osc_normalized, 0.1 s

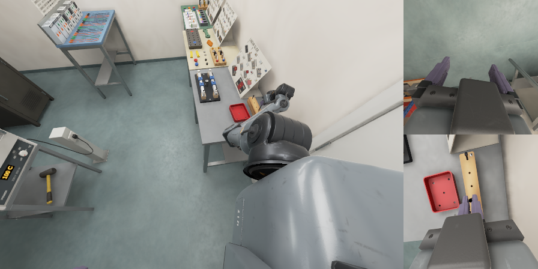R -91 -772 994, 17 -43 -89, -93 -37 0, 9. L 579 275 968, 0 0 -100, 0 -100 0, 94. Base. Head -77 60. Camera 174 -65 1673, 11 -49 -87, -98 -22 0

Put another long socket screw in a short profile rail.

[0.095, -0.060, 0.041, 0.000, 0.000, 0.000, 1.00, 0.000, 0.000, 0.000, 0.000, 0.000, 0.000, -1.00, 0.000, 0.000, 0.000, 0.000, 0.000]
